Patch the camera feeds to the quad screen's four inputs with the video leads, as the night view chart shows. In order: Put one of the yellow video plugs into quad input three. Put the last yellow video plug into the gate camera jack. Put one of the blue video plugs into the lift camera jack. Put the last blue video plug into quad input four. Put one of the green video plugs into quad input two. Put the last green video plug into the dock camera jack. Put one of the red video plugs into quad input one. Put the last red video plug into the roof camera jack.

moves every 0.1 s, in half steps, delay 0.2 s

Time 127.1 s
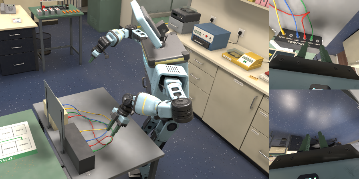C533 R445756730452586513473500404029e520706783 L498757532457586473553500415040e579681503

hold
hold
hold
hold
hold
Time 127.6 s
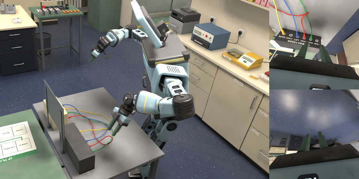C533 R445756730452587513473500404029e520706783 L498757532457587474553500415040e579681503

hold
hold
hold
hold
hold
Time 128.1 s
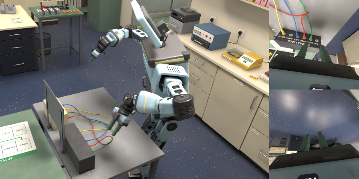C533 R445756730452587513473500404029e520706783 L498757532457587474553500415040e579681503

hold
hold
hold
hold
hold
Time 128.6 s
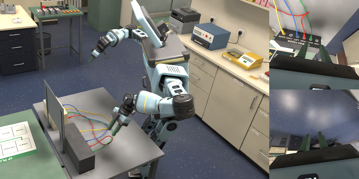C533 R445756730452587513473500404029e520706783 L498757532457587474553500415040e579681503

done
